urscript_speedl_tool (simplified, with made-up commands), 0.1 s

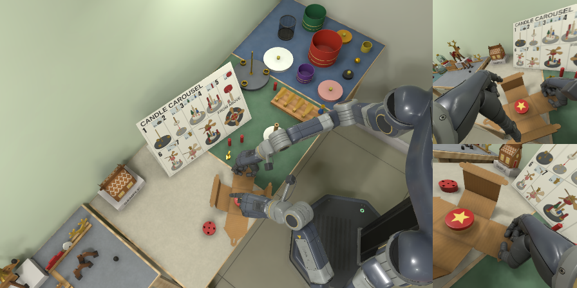R 39 1366 508, -7 94 -34, -98 -1 18, 4, tips 18 34 106, 18 61 108, 6 44 74, -10 40 66, -22 39 59. L 46 1209 367, -15 92 37, 97 21 -12, 88, tips 13 28 116, 15 -106 123, 6 -44 74, -10 -40 66, -21 -39 59. Base. Camera 1363, -5 90 43, 100 5 0

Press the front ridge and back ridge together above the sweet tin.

right: speedl(in_tool([0.000, 0.000, 0.000, 0.00, 0.00, 0.00]), a=5)
right: rq_move(244)
right: set_thumb([0.000, 0.000, 0.000])
right: set_index([0.000, 0.000, 0.000])
right: set_middle([0.000, 0.000, 0.000])
right: set_ring([0.000, 0.000, 0.000])
right: set_little([0.000, 0.000, 0.000])
left: speedl(in_tool([0.028, 0.023, 0.018, 0.19, -0.05, -0.01]), a=5)
left: rq_move(22)
left: set_thumb([0.000, 0.000, 0.000])
left: set_index([0.000, 0.000, 0.000])
left: set_middle([0.000, 0.000, 0.000])
left: set_ring([0.000, 0.000, 0.000])
left: set_little([0.000, 0.000, 0.000])
set_base([0.000, 0.000, 0.00])
